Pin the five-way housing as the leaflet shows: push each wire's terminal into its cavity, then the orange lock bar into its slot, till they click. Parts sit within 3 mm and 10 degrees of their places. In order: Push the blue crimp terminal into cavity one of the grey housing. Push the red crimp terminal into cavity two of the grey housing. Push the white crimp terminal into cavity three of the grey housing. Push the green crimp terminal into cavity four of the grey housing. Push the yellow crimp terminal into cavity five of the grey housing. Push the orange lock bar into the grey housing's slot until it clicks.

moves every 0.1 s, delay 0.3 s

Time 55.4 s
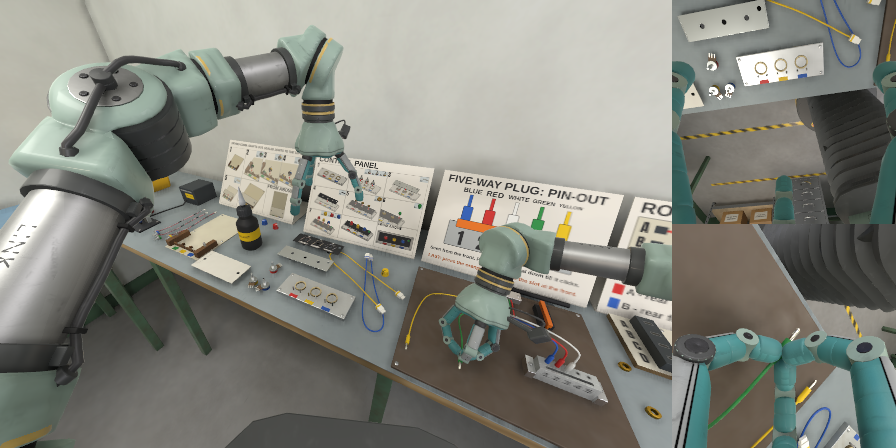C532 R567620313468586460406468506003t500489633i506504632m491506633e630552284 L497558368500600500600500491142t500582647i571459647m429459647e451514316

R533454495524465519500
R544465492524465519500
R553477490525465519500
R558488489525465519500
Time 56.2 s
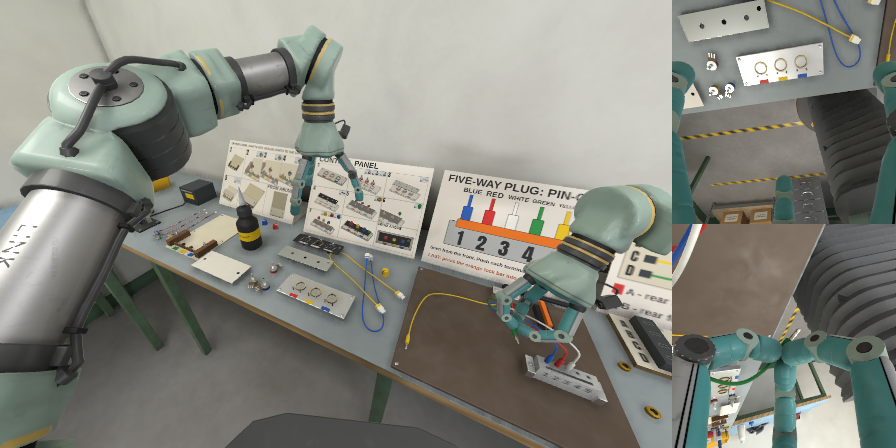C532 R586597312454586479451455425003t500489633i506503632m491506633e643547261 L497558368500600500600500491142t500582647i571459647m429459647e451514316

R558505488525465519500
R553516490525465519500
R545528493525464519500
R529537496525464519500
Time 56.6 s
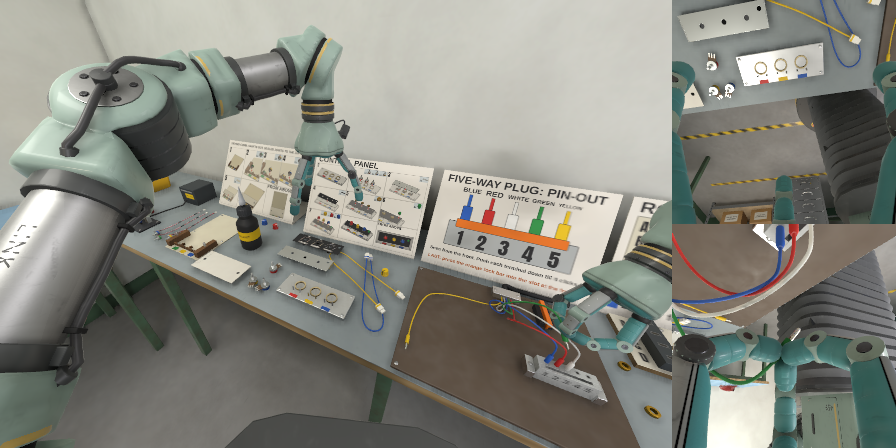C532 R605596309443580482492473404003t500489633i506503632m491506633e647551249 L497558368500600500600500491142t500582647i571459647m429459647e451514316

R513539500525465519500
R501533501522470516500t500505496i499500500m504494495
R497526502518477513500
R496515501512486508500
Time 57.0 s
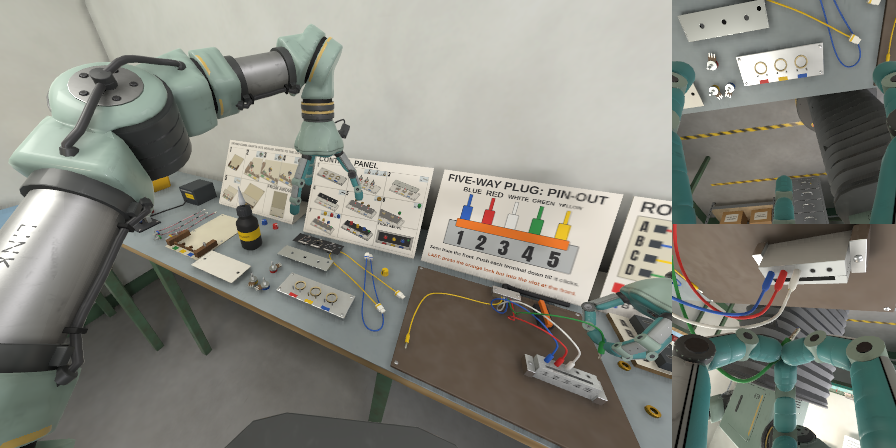C532 R620603306434572479532502405003t500489633i506503632m491506633e647554249 L497558368500600500600500491142t500582647i571459647m429459647e451514316

R497507500
R498501499503497501500
hold
hold
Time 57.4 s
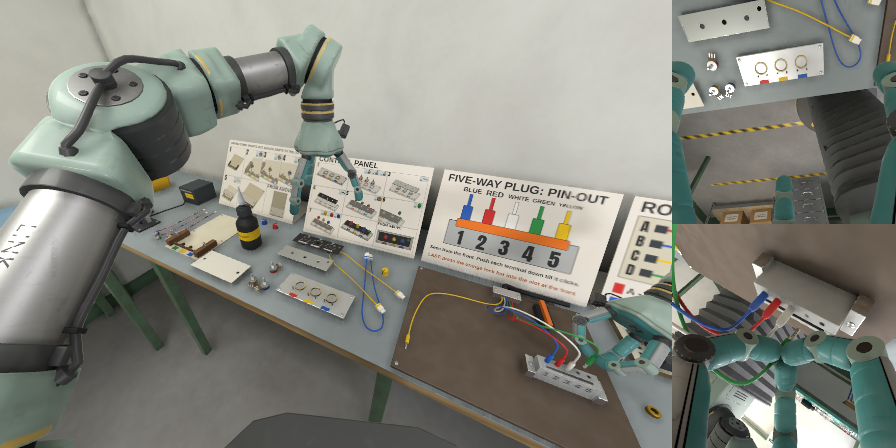C532 R621613307430566474555527421003t500489633i506503632m491507633e646557255 L497558368500600500600500491142t500582647i571459647m429459647e451514316

hold
R498501498
R497503497499500499500
R497505497
R498505497
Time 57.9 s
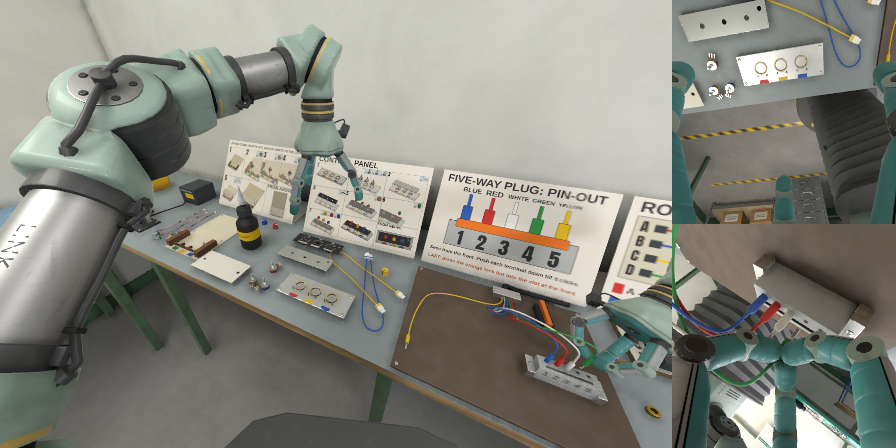C532 R620614307430566474557530423003t500489633i506503632m491507633e646557255 L497558368500600500600500491142t500582647i571459647m429459647e451514316

R498506498
R499505499
R499506499
R499506499
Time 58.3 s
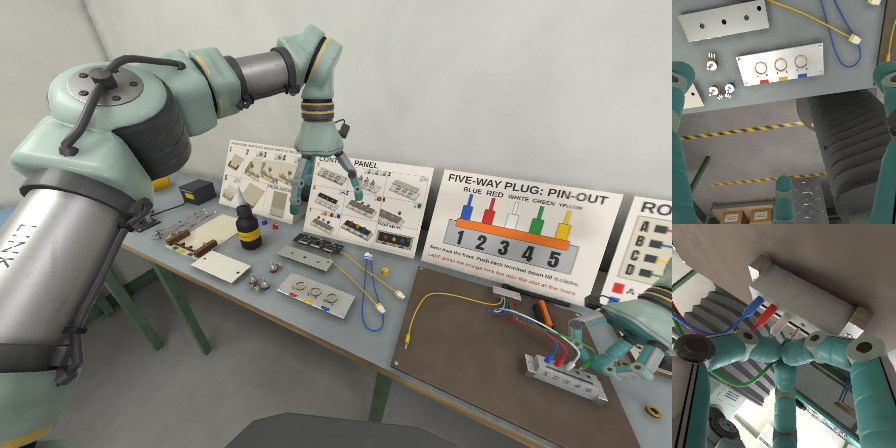C532 R620615307430566473557529423003t500489633i506503632m491507633e646558255 L497558368500600500600500491142t500582647i571459647m429459647e451514316

R499507499
R499508499
R499507499
R499506499
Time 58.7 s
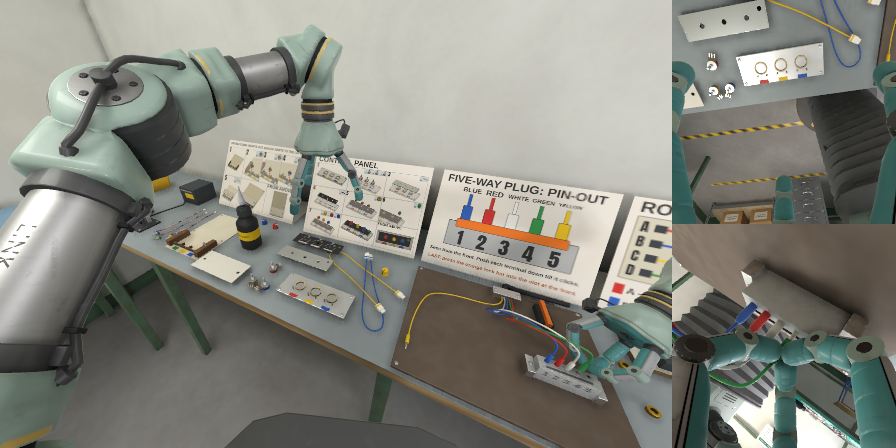C532 R620618306430566473557529423003t500489633i506503632m491507633e646559256 L497558368500600500600500491142t500582647i571459647m429459647e451514316

R499504499
hold
R499499499
R499495499
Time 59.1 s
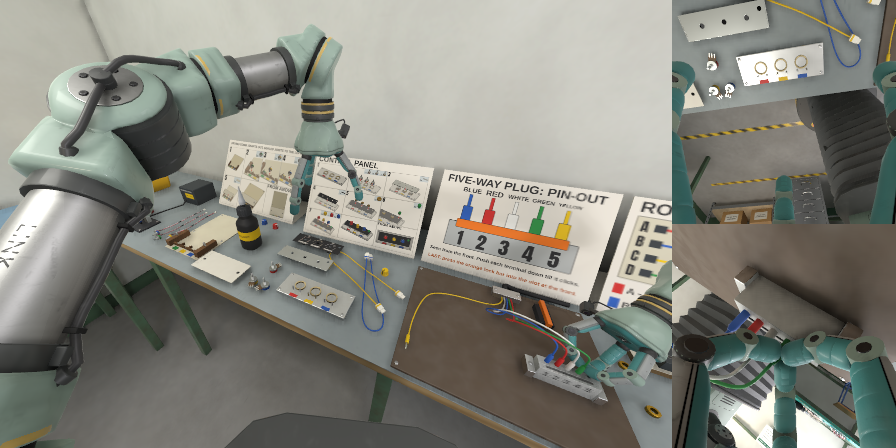C532 R620620307430566473557529423003t500489633i505503631m491507633e646560256 L497558368500600500600500491142t500582647i571459647m429459647e451514316

hold
Rm505494496
R499495498
Rm505493495
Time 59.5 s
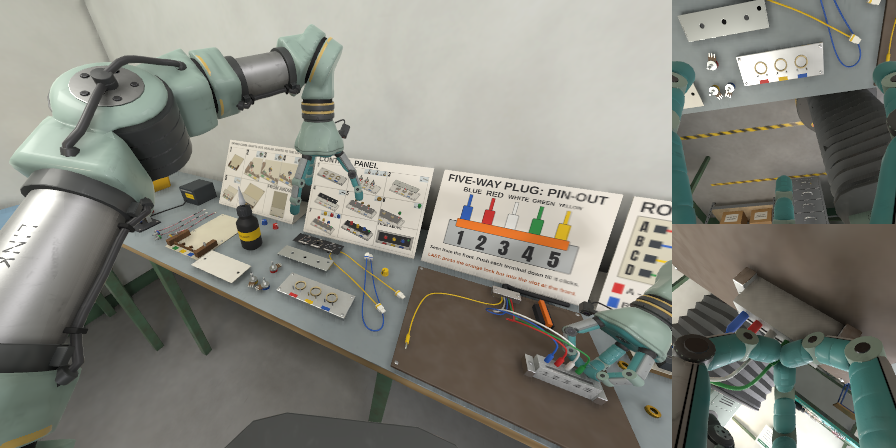C532 R620620307430566473557529423002t500489633i505502631m490506633e646560257 L497558368500600500600500491142t500582647i571459647m429459647e451514316

hold
hold
R499497499t500503498m502497498
R499498499t500500499m500500501
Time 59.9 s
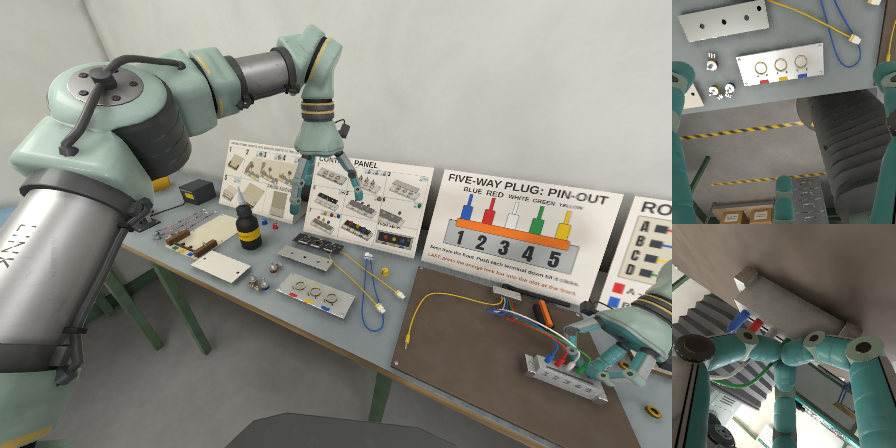C532 R620620306430566473557529423003t500489633i506503631m491506633e646560256 L497558368500600500600500491142t500582647i571459647m429459647e451514316

Rt500498500i501501500m499501500
R499498499t500497500i503501500m497502500
R501497500501500498500t500496500i504502500m496502500
R503494501502500496500t500494500i509505501m494503500
R506490502503500492500
R508487502503501490500
R506483501500505489500m499500500
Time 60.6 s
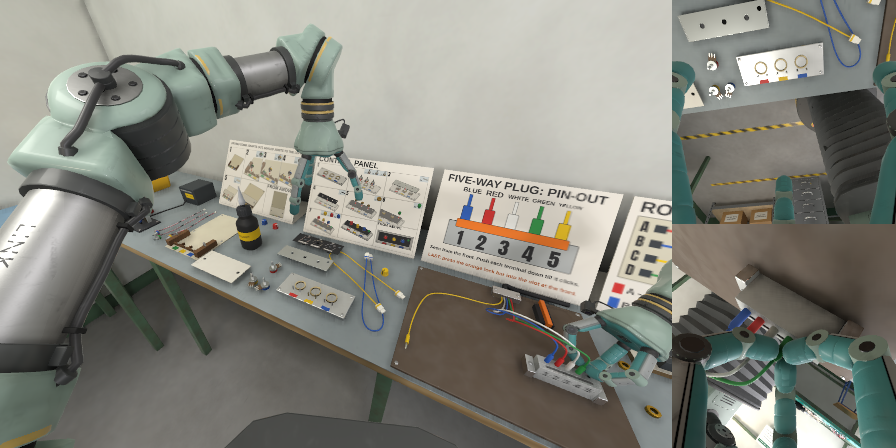C532 R620619306430566473557529423008t500486633i508504632m489508633e646560256 L497558368500600500600500491142t500582647i571459647m429459647e451514316

R502478501496510489500i501501500
R496470501490517488500
R490462501486523486500
R475459504483527484500e500484495
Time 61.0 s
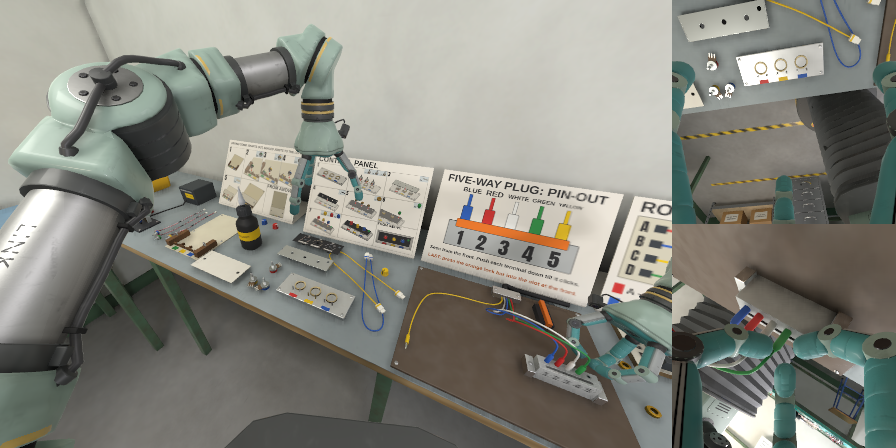C532 R623616307436573476558525423020t500481633i515508633m485510633e646557254 L497558368500600500600500491142t500582647i571459647m429459647e451514316

R460460506482529482500e498483502
R445470510482530482500e495484513
R436482512482531482500e492486522
R431492513482531483500
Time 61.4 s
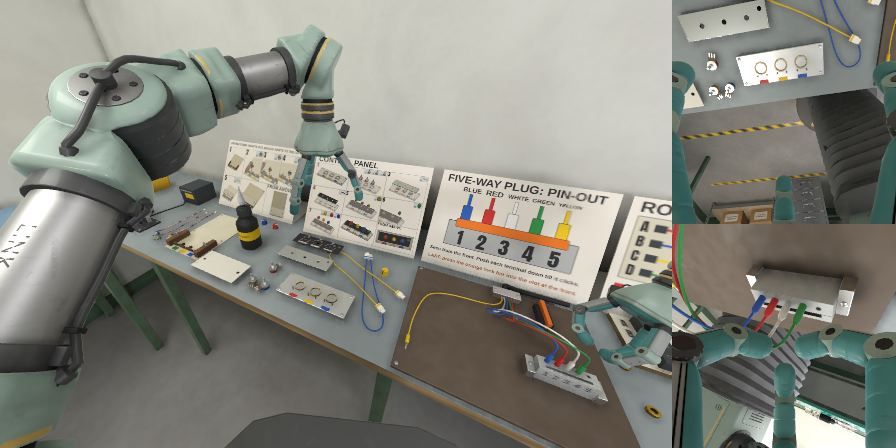C532 R621607308443579479543507410021t500481633i516509633m484510633e647554250 L497558368500600500600500491142t500582647i571459647m429459647e450514316

R430497513482531483500
R430500513481531483500
R429500513482531483500
R429501513482532483500
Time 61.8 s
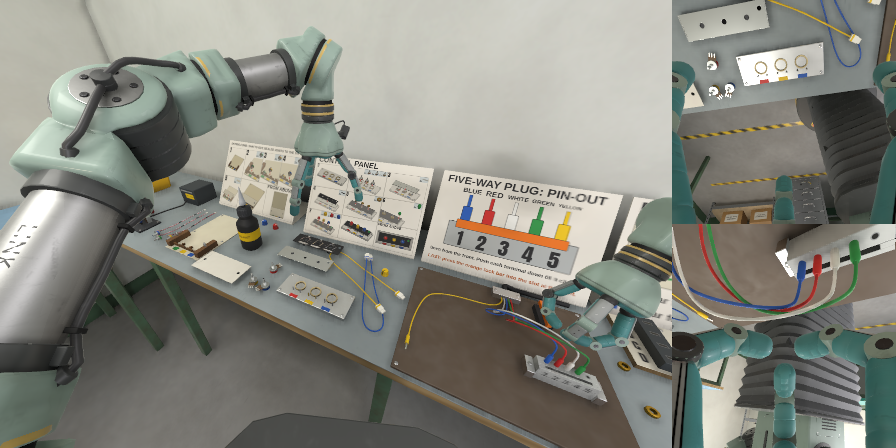C532 R603600312453586480510483402021t500481633i516509633m484510633e646549255 L497558368500600500600500491142t500582647i571459647m429459647e451514316

R429501513482531483500
R430501513482531483500
R430503514482531483500
R433510514482531482500
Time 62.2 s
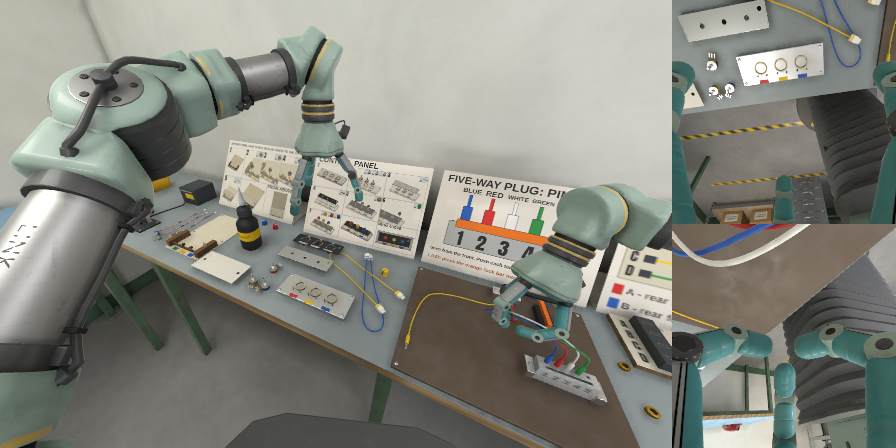C532 R581601317463590476473465410021t500481633i516509633m484510633e639546270 L497558368500600500600500491142t500582647i571459647m429459647e451514316

R437520515482531482500e446504555
R449535514482531482500e449513548
R463547514482531483500e455522540
R479552511482531483500
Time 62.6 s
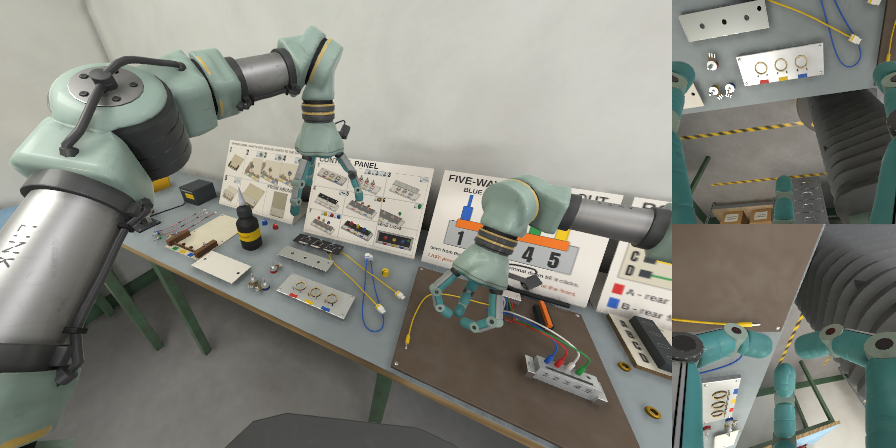C532 R560602321471591469439458433021t500481633i516509633m484510633e625544288 L497558368500600500600500491142t500582647i571459647m429459647e451514316

R491550509483530483500
R498541505485526485500
R501531503489521488500
R501522501493513492500
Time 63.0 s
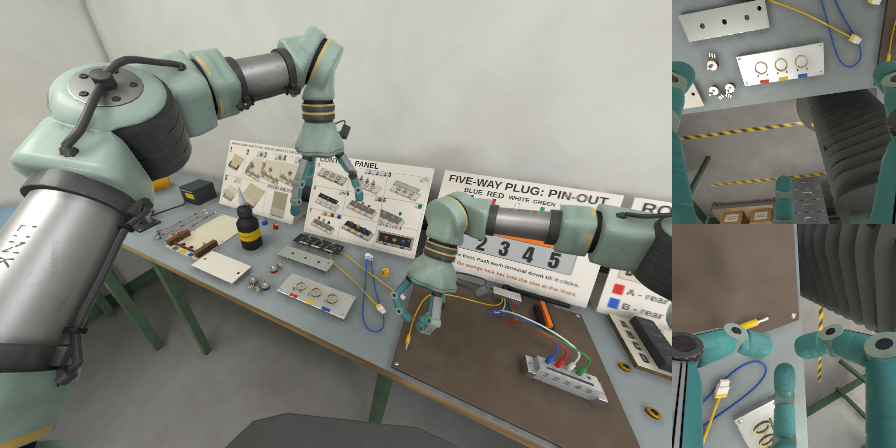C532 R546617326477588458411463472021t500481633i516509633m484510633e609551304 L497558368500600500600500491142t500582647i571459647m429459647e451514316

R500516500
R500512500
R500509499
R500505499
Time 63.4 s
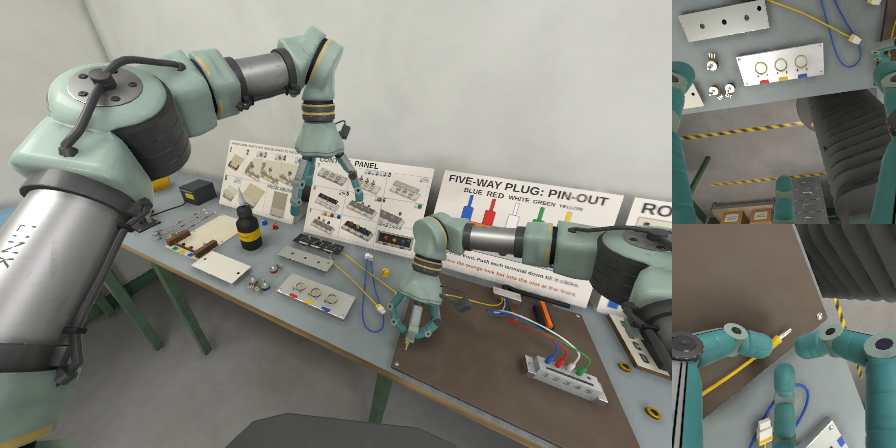C532 R546627327478585452404473496021t500481633i516509633m484510633e605556306 L497558368500600500600500491142t500582647i571459647m429459647e451514316

hold
R499501499m499499500
hold
hold
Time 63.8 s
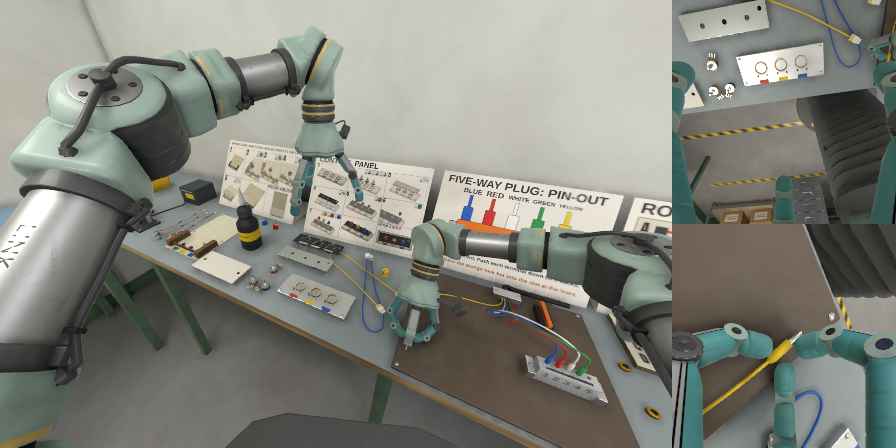C532 R546630328478585452403474498020t500481633i516509633m485510633e605558307 L497558368500600500600500491142t500582647i571459647m429459647e451514316

Rt500505500i496498500m504497500
hold
Ri496497500m504497500
Rt500504500i496497500m504497500
R499498498t500504500i496497500m504497500
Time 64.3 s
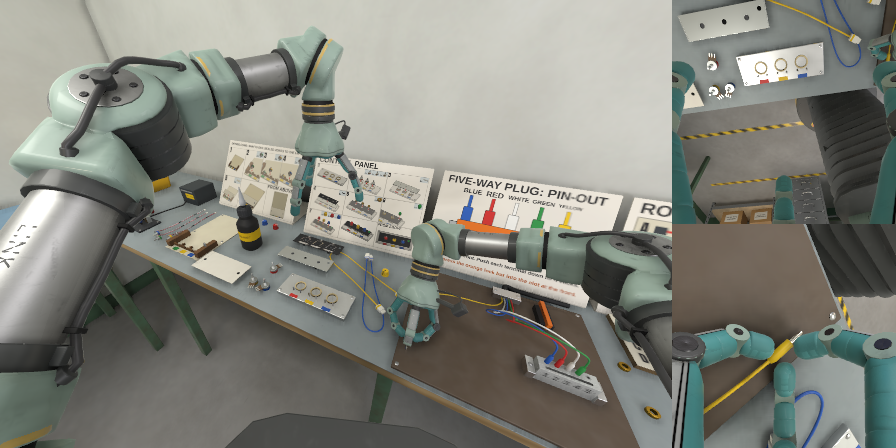C532 R546631328478585452403474498016t500484632i514508633m487508633e604558307 L497558368500600500600500491142t500582647i571459647m429459647e451514316

R500495499t500504501i495498500m504497500
R500491500t500499500i495498500m500499500
R500487500i495498500
R500484501t500503498i499499498m503497497
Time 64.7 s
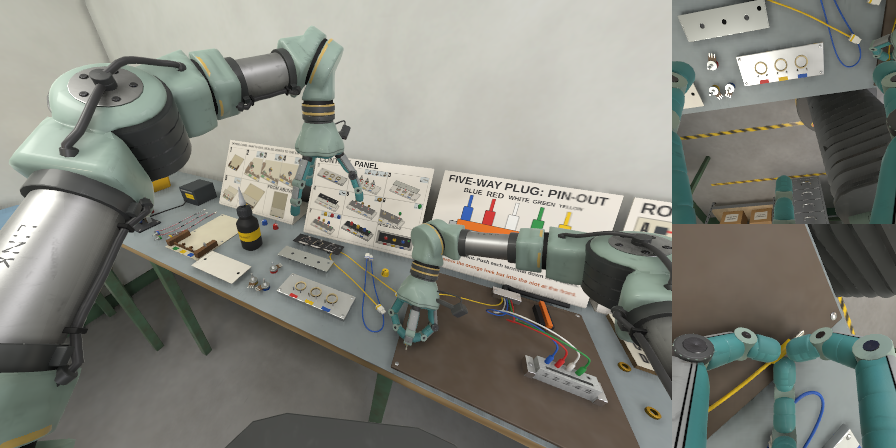C532 R546631328478585452403474498006t500488633i509505633m491506633e604558307 L497558368500600500600500491142t500582647i571459647m429459647e451514316

R500482501t500506497i497498496m506496495
R501484501m507496496
R500489500i498499498
R500494499m505495496
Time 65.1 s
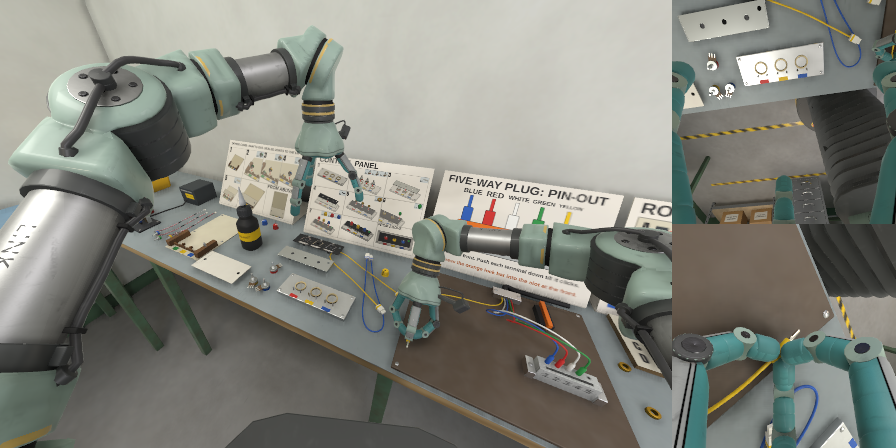C532 R546627328478585452403474498003t500488633i505503632m491506633e605556307 L497558368500600500600500491142t500582647i571459647m429459647e451514316

Ri498500500m505494496
hold
hold
hold
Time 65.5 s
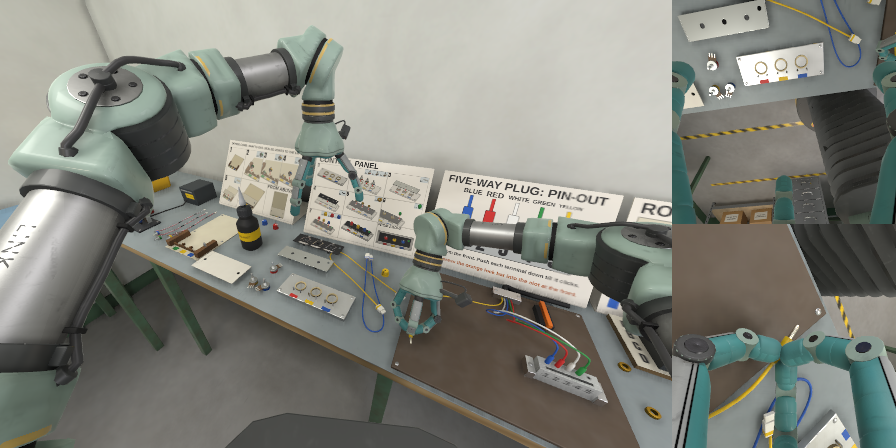C532 R546624328478585452403474498002t500489633i505503631m492507633e605554306 L497558368500600500600500491142t500582647i571459647m429459647e451514316

hold
R500499499
hold
R500500499i498501500m504493495
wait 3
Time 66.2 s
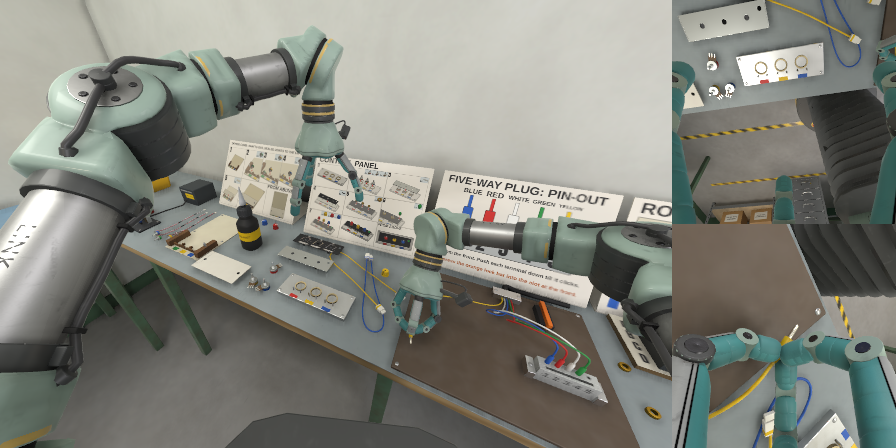C532 R547624329478585452403474498002t500489633i505503631m492506634e605554306 L497558368500600500600500491142t500582647i571459647m429459647e451514316

hold
R500491499503496503500
R500482500506491507500
R501469501511484512500
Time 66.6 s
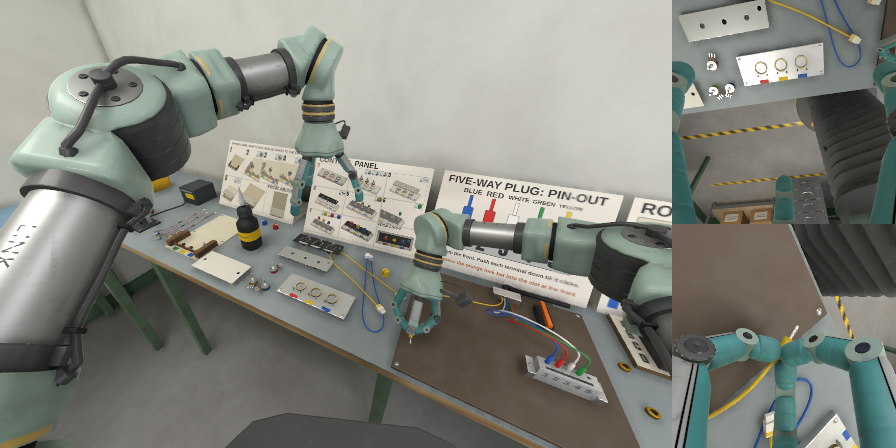C532 R547624329478585452403474498002t500489633i505503631m492506634e605554306 L497558368500600500600500491142t500582647i571459647m429459647e451514316

R503458501515478516500
R509447499518474518500
R519441496519473519500
R534446491519472519500
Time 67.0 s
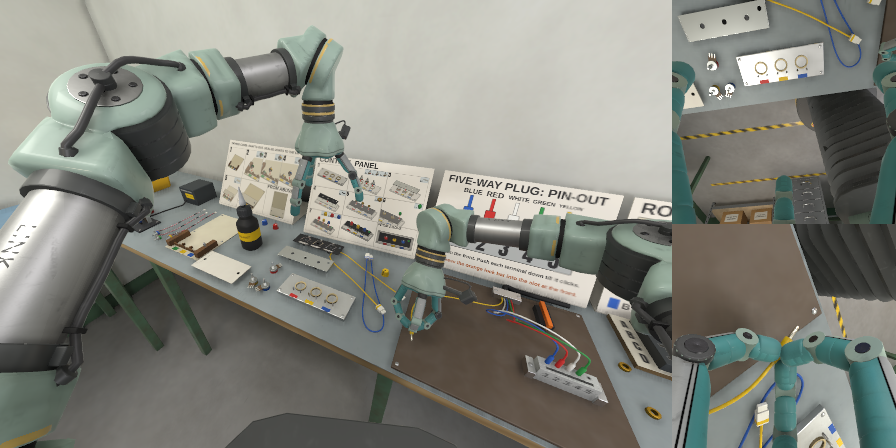C532 R547620329477586455406469489002t500489633i505503631m492506634e607552305 L497558368500600500600500491142t500582647i571459647m429459647e451514316

R548457485518472520500
R559473480518472520500
R565485477518472520500
R568494475519472519500
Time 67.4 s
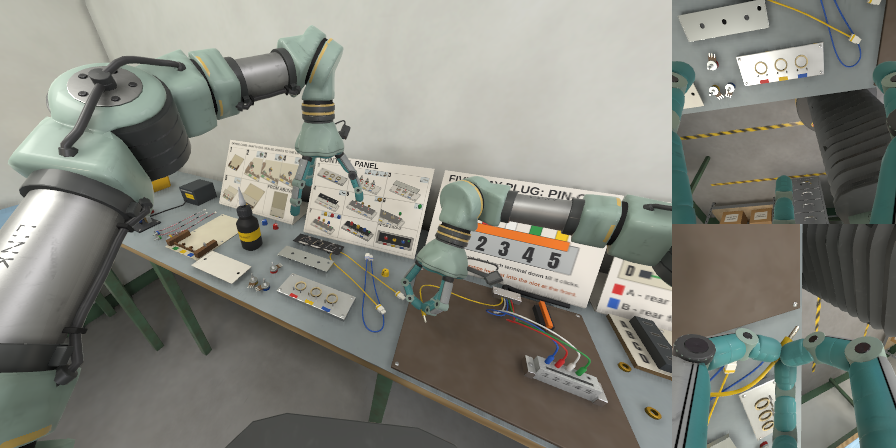C532 R552604329470589465422456456002t500489633i505503631m492506634e616544297 L497558368500600500600500491142t500582647i571459647m429459647e451514316

R569498474519472519500
R569499474519472519500
R568499474519472519500
R568499475519472519500
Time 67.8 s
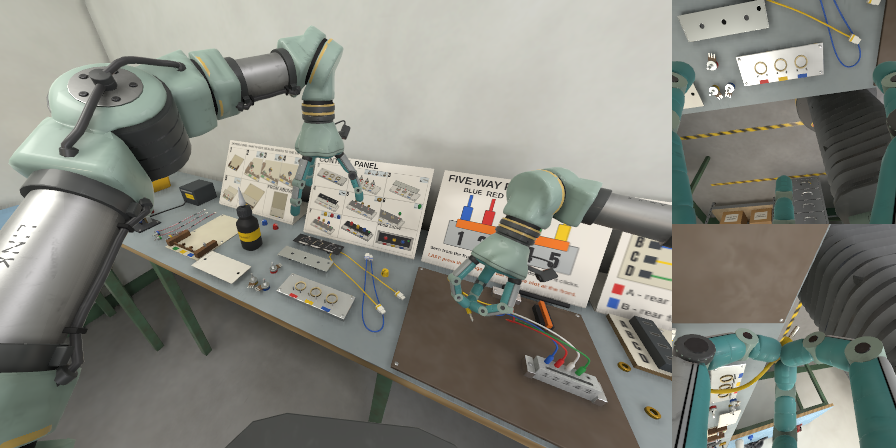C532 R571597323460588473450454426002t500489633i505503631m492506634e632544279 L497558368500600500600500491142t500582647i571459647m429459647e451514316

R569499475519472519500
R569500475519472519500
R568502475519472520500
R564511477519471520500t500506496i499501500m505493494
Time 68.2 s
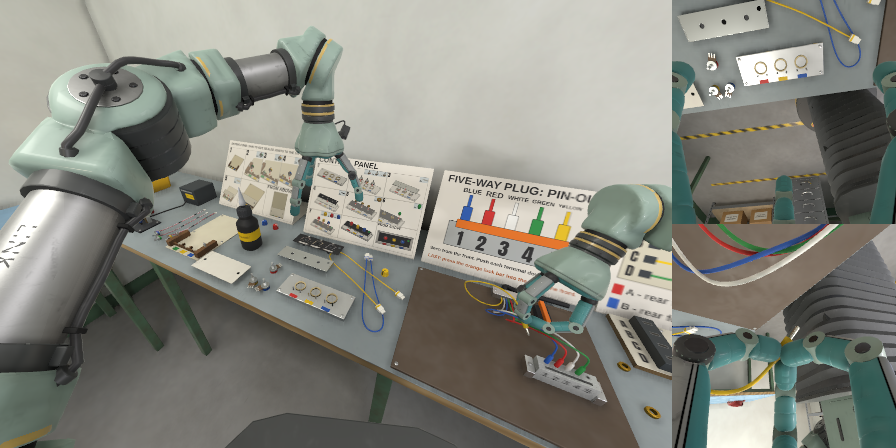C532 R593597315450583477484465408002t500489633i505503631m492506634e643549261 L497558368500600500600500491142t500582647i571459647m429459647e450514316

R557522479519471520500
R540534486519471519500e497508511
R522540493519472518500e495511522
R506538499517476516500e493512525
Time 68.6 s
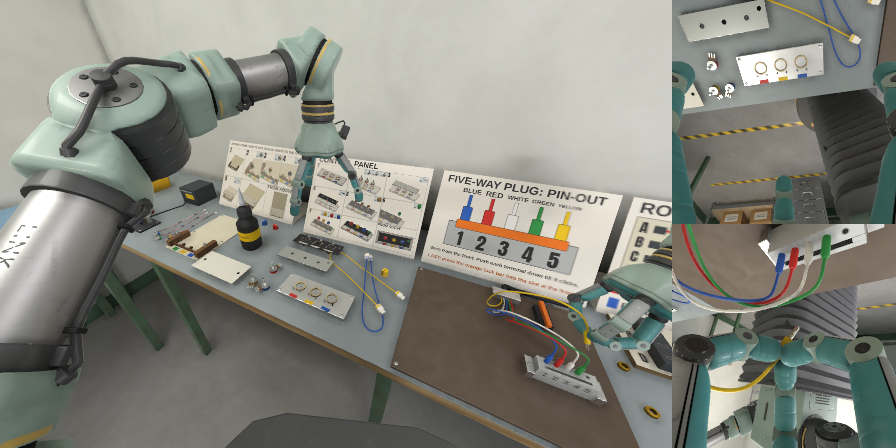C532 R615598308439576477519485403002t500489633i505503631m492506634e647553251 L497558368500600500600500491142t500582647i571459647m429459647e450514317

R498530501514481513500e493510524
R496519500509488508500e495508515
hold
R498502499
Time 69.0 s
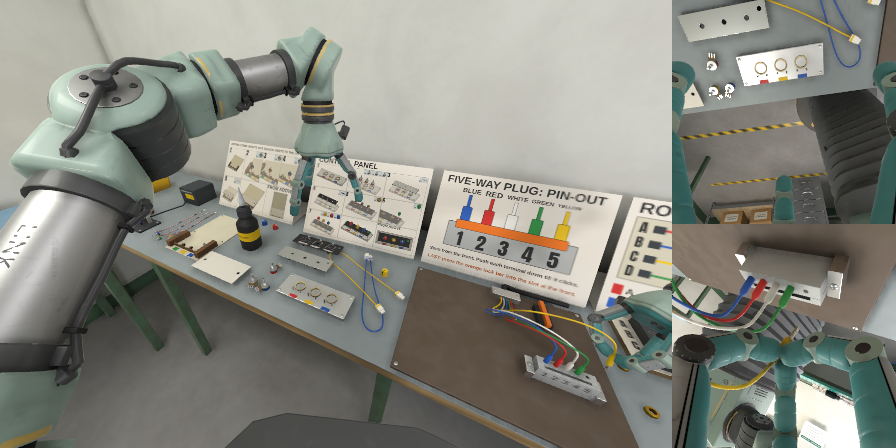C532 R625611305431566471550514414002t500489633i505503631m492506634e646557256 L497559368500600500600500491142t500582647i571459647m429459647e450514316

hold
hold
hold
hold
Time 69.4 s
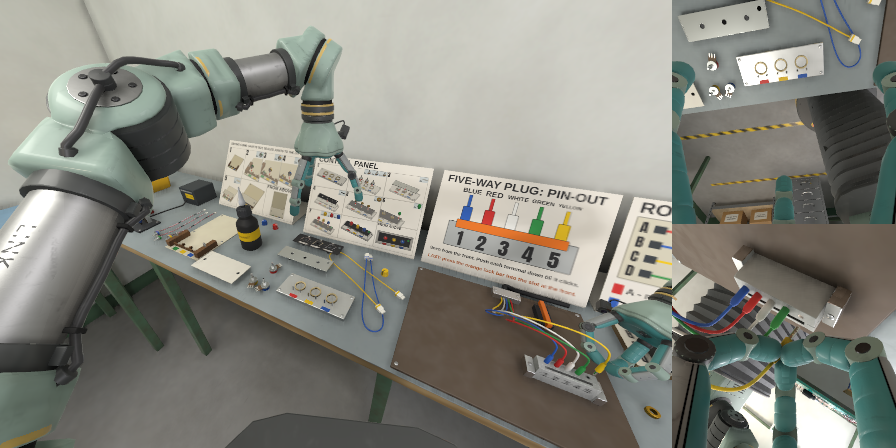C532 R625614305430564469555521419002t500489633i505503631m492506634e645558257 L497558368500600500600500491142t500582647i571459647m429459647e450514316

hold
R498498499
hold
hold
R498498499
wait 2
R497500497504500499500
R496502496507500498500
R496504496
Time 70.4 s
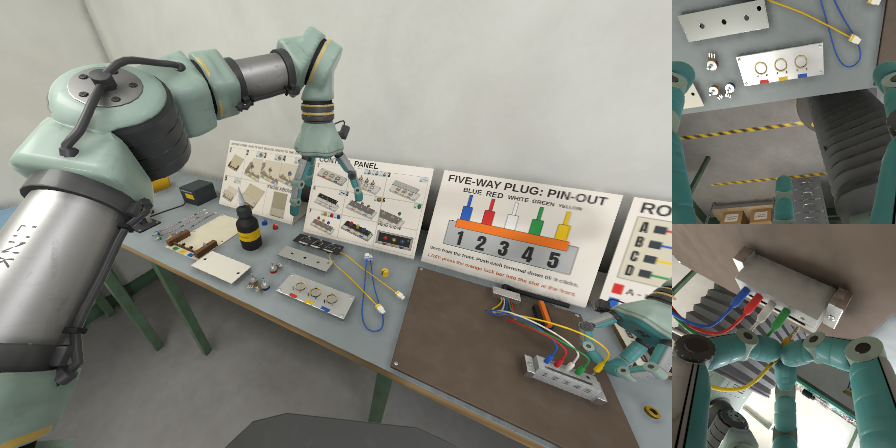C532 R624614305430565469555521419002t500489633i505503631m492506634e645558257 L497558368500600500600500491142t500582647i571459647m429459647e450514316

R497504498
R498504499
R498505500
R498505499
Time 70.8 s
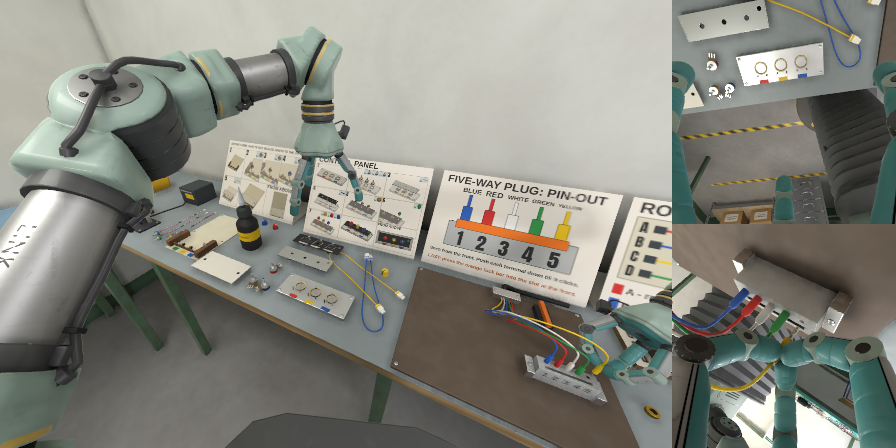C532 R624615304431567473556525421002t500489633i505503631m492506634e646558254 L497558368500600500600500491142t500582647i571459647m429459647e450514316

R499506499
R499507499
R499508499
R499508499
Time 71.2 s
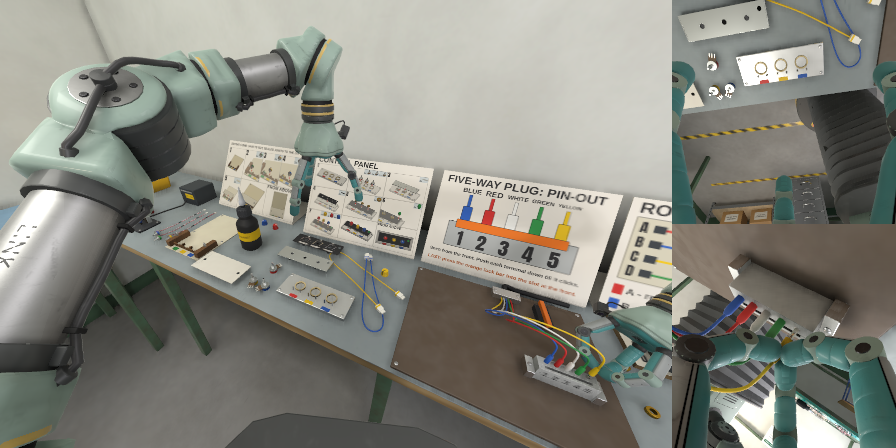C532 R623618304431567473556525421002t500489633i505503631m492506634e646559254 L497558368500600500600500491142t500582647i571459647m429459647e450514316

R499506499
R499504499
R498502499
R498498499
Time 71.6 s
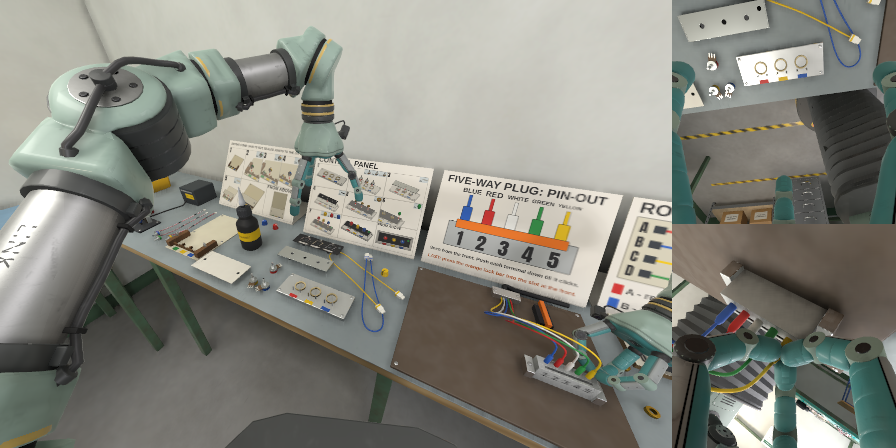C532 R624620305431567473556525421002t500489633i505503631m491506633e646560255 L497558368500600500600500491142t500582647i571459647m429459647e450514316

R498494498
hold
hold
R498495499501500500500
